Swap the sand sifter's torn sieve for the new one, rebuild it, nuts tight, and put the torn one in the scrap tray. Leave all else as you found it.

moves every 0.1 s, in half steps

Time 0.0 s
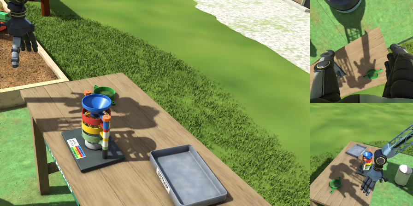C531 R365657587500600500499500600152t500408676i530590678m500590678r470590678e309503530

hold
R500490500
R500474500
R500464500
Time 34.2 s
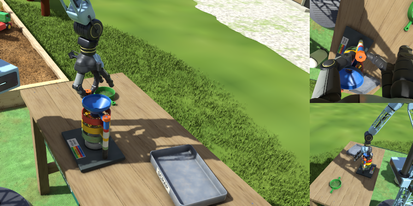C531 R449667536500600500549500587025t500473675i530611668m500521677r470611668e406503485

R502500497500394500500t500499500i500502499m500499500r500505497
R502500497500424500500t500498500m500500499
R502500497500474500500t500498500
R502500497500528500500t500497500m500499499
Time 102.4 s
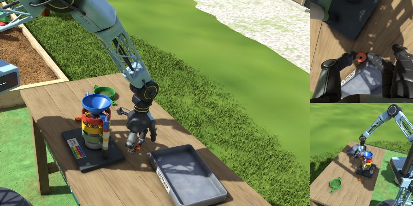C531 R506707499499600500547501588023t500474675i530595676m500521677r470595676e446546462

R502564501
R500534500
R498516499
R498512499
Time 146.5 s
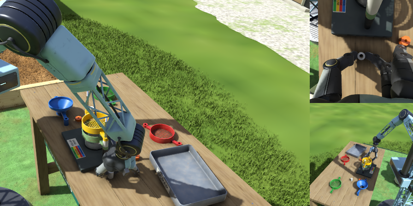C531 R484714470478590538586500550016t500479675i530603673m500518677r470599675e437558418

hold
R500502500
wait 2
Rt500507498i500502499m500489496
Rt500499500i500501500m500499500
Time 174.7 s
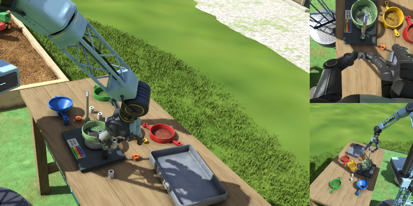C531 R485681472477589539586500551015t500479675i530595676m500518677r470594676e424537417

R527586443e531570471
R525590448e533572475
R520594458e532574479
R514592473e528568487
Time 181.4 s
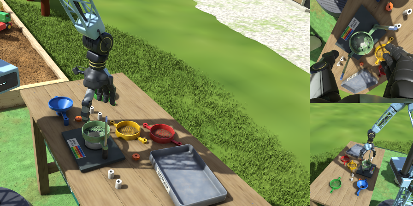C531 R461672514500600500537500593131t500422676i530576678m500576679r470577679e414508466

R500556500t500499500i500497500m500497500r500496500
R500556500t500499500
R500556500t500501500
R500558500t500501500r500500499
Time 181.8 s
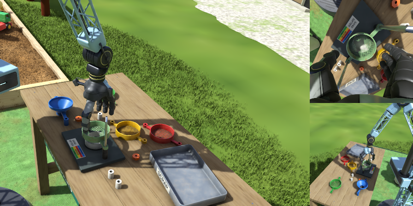C531 R462685514500600500537500593128t500422677i530573678m500574678r470573678e423515471

R500558500t500508501i500495501m500496501r500497501
R498554499t500501499i500498500m500498500r500498500
R498544499t500504499i500495500m500495500r500495500
R500532500t500505499i500494499m500493499r500493499
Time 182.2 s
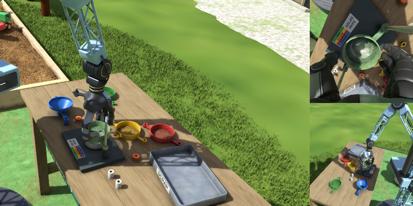C531 R461697514500600500537500593121t500426676i530570678m500571679r470571679e429522476

R500516500t500509499i500491499m500490499r500490499
Rt500510500i500489500m500489500r500489500
Rt500506500i500494500m500501500r500489500
Rt500503502i500498501m500496501r500498501
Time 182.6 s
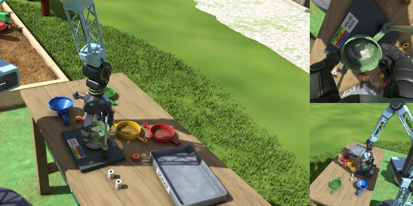C531 R461699514500600500537500593110t500432676i530560678m500565678r470559678e431524477

Rt500511502i500496501m500491501r500497501
Rt500518502i500493501m500486501r500495501
R500496500m500488500r500493500
R500474500t500522499i500489499m500483500r500489499
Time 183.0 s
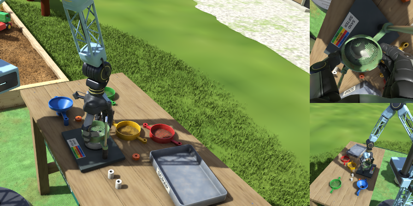C531 R461698514500600500537500593109t500433677i530559679m500565678r470558679e430523477

R500448500i500488499m500482500
R500420500
R500402500i500490500
R500396500e437446451
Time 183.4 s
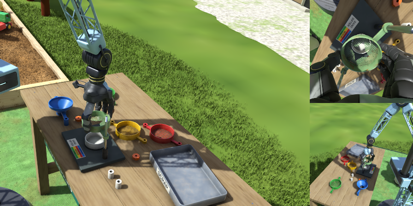C531 R462683514501600500537500593108t500433676i530558678m500564678r470557678e421514471

R498396499
R498396499
R501398498
R512408494
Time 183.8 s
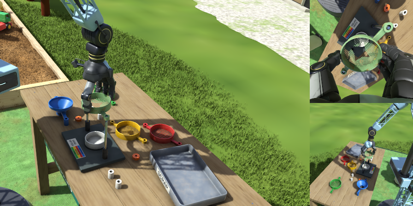C531 R462660514501600500537499593108t500433676i530558678m500564678r470557678e406502463

R530428488
R557468479500498503500
R582510470
R594536464499498502500
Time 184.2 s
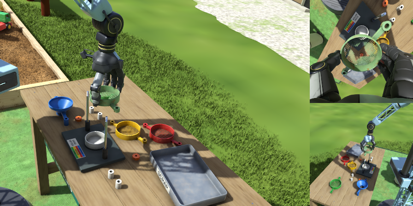C531 R473652510500600500536500593108t500433676i530558678m500564678r470557678e406503459

R595544463500496500500
R594544464
R595546463500498497500
R595548463
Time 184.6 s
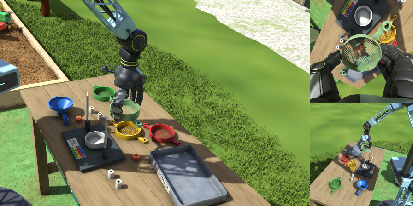C531 R493662502499600500534500594108t500433676i530558678m500564678r470557678e421516454

R594546464500498497500
R595546463500496497500e560572478
R595546463
R594546464498498499500
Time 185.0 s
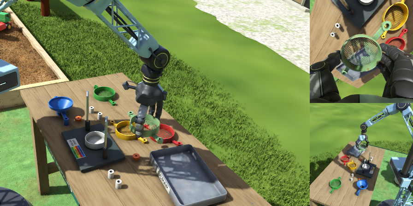C531 R514672494499600500532500595108t500433676i530558678m500564678r470557678e434532449

R595544465498498499500
R595546465500496497500
R594546464
R594546464500498497500
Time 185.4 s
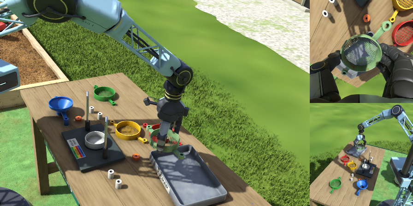C531 R534682486499600500530500595108t500433676i530558678m500564678r470557678e445550448

R591550467500498497500
R575564472500498497500
R554572479500498497500
R530564491
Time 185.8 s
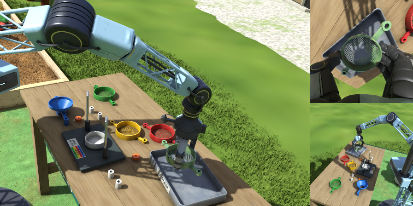C531 R549693481499600500529500596108t500433676i530558678m500564678r470557678e454570450

R514548495
R503524500
hold
hold
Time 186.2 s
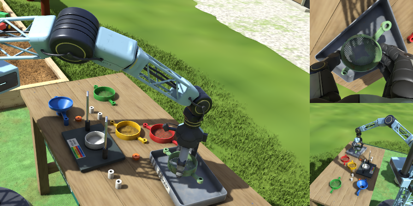C531 R552701480499600500529500596108t500433676i530558678m500564678r470557678e455575451

hold
R500500500
hold
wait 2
R505498494
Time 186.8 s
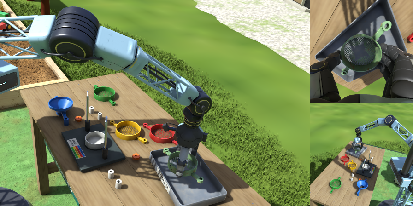C531 R552701480500600500528500596108t500433676i530558678m500564678r470557678e455575451

R509502489
R506530492
R502556497e510544497
R500560500
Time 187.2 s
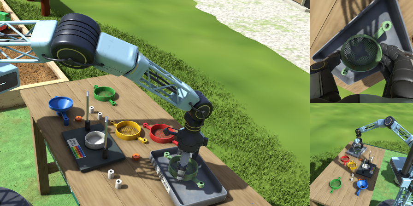C531 R553707478500600500528500596108t500433676i530558678m500564678r470557678e457581451

R500544500
R500526500
R500516500
hold
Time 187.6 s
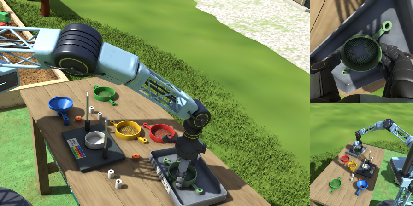C531 R554714478500600500528500596108t500433676i530558678m500564678r470557678e458586451

hold
hold
Rt500517500i500493500m500488500r500494500
R497504500497498500500t500506500i500497500m500496500r500498500
Rt500499500i500501500m500501500r500501500
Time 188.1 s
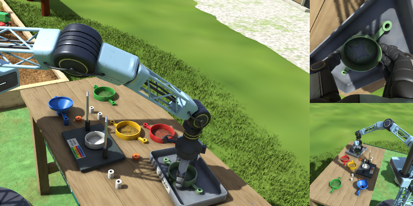C531 R553714478500600501528499596109t500432676i530558678m500564678r470557678e458586451

hold
R498502499i500501500m500501500r500501500
R500498500t500500501i500501500m500501500r500501500
R500498500500500500500t500498500i500503500m500503500r500503500
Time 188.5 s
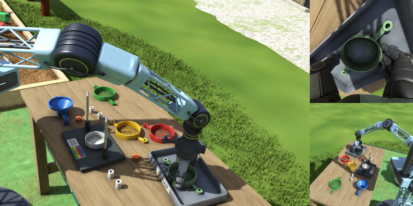C531 R553715478500600500528500596113t500430676i530560678m500566678r470558678e458586451

Rt500495500i500510500m500507500r500510500
Rt500493499i500512500m500509500r500513500
Rt500494500i500511500m500508500r500512500
Rt500497500i500506500m500504500
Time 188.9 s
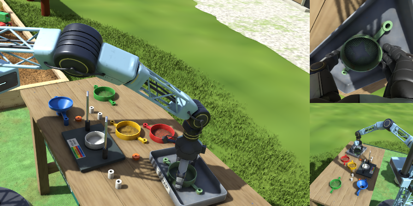C531 R553715478500600500528500596126t500425676i530571678m500574678r470570678e458586451

Rm500500501
R500490500t500501500m500498500
R500476500
R500458500m500498500
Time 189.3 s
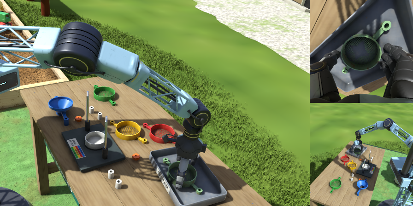C531 R553712478500600500528500596126t500425676i530573678m500574678r470573678e457584451

R497446500
R491440511
R479444530
R463462554
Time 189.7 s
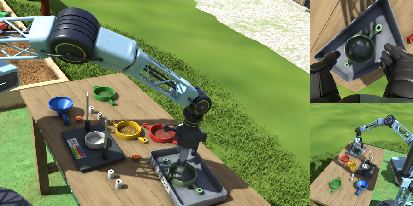C531 R551701481500600500528500596125t500425676i530573678m500573678r470573678e455574451

R448484576
R439500587
R437504590e491464534
R437504590e493468535
